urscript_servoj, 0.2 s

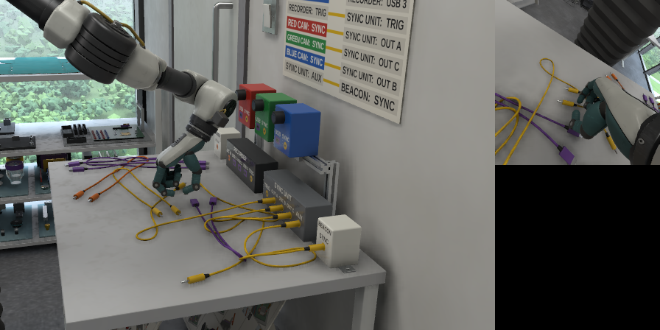R joints -10 57 73 81 -99 -131, 172 -554 30, -9 -12 -99, -44 89 -7, 7, tips 18 31 106, 18 63 108, 6 43 74, -10 40 66, -22 39 60. Torso joints 453. Base. Camera -955 -890 494, 94 16 -31, 17 -98 3
servoj([-0.1746, 0.9955, 1.2670, 1.4064, -1.7221, -2.2806])
rq_move(237)
set_thumb([0.018, 0.031, 0.106])
set_index([0.018, 0.063, 0.108])
set_middle([0.006, 0.043, 0.074])
set_ring([-0.010, 0.040, 0.066])
set_little([-0.022, 0.039, 0.060])
set_torso([0.453])
set_base([0.000, 0.000, 0.0000])

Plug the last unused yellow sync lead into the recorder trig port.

servoj([-0.1809, 0.9975, 1.2740, 1.4058, -1.7149, -2.2740])
set_thumb([0.018, 0.032, 0.107])
set_index([0.018, 0.062, 0.108])
set_middle([0.006, 0.043, 0.075])
set_little([-0.021, 0.039, 0.059])
set_base([0.000, 0.000, 0.0001])
